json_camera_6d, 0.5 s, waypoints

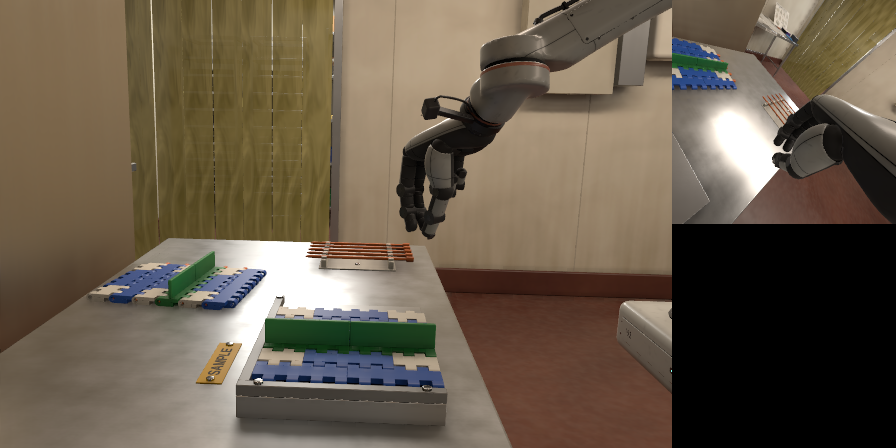R 141 -2 1001, -7 94 32, -41 -32 85, 11, tips 21 50 177, 33 83 178, 9 83 178, -14 57 94, -30 56 85. Base. Camera 315, 2 -98 -19
{"arm": {"position": [0.141, -0.002, 1.001], "rotation": [-0.911, 0.070, -0.406, -0.406, -0.324, 0.855], "gripper": 0.011, "thumb": [0.021, 0.050, 0.177], "index": [0.033, 0.083, 0.178], "middle": [0.009, 0.083, 0.178], "ring": [-0.014, 0.057, 0.094], "little": [-0.030, 0.056, 0.085]}, "base": [0.000, 0.000, 0.000]}

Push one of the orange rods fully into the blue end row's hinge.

{"arm": {"position": [0.068, 0.023, 1.191], "rotation": [-1.000, -0.015, 0.006, 0.012, -0.415, 0.910], "gripper": 0.011, "thumb": [0.022, 0.051, 0.177], "index": [0.034, 0.083, 0.178], "middle": [0.009, 0.082, 0.178], "ring": [-0.014, 0.057, 0.094], "little": [-0.030, 0.056, 0.085]}, "base": [0.000, 0.000, 0.000]}
